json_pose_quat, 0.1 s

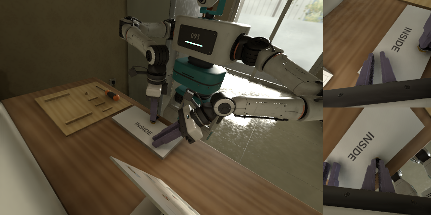R 431 70 50, -3 0 -100, -76 -66 2, 8. L 502 171 34, 51 -48 -71, -69 -73 0, 16. Base. Camera 773 419 438, -61 -55 -57, -72 68 11
{"right": {"position": [0.431, 0.070, 0.050], "rotation": [0.006, 0.910, -0.415, -0.014], "gripper": 0.008}, "left": {"position": [0.502, 0.171, 0.034], "rotation": [0.141, 0.860, -0.343, 0.352], "gripper": 0.016}, "base": [0.000, 0.000, 0.000]}

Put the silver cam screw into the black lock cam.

{"right": {"position": [0.431, 0.071, 0.049], "rotation": [0.011, 0.784, -0.621, -0.012], "gripper": 0.006}, "left": {"position": [0.500, 0.173, 0.026], "rotation": [0.138, 0.863, -0.343, 0.344]}, "base": [0.000, 0.000, 0.001]}
